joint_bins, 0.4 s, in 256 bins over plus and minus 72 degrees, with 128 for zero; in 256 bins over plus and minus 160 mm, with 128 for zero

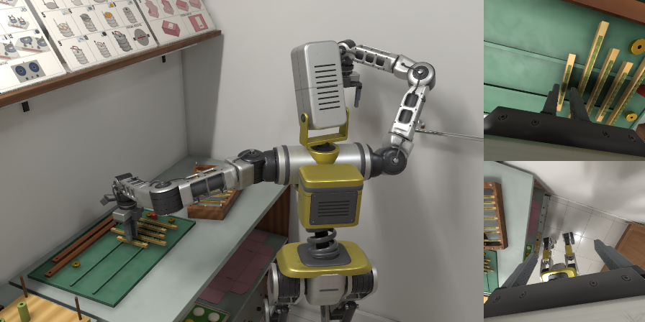R joints 153 29 -121 88 -38 99 -131, 376 -148 433, 0 0 -100, 0 -100 0, 110. L joints 96 123 -107 92 86 -77 -149, 133 644 52, 0 0 -100, 88 -47 0, 21. Torso joints 390. Base. Camera -1227 342 960, 90 -6 -42, -7 -100 -1

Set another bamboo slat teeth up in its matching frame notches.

128 128 128 128 128 128 128 255 131 127 123 126 127 131 128 48 128 128 128 128
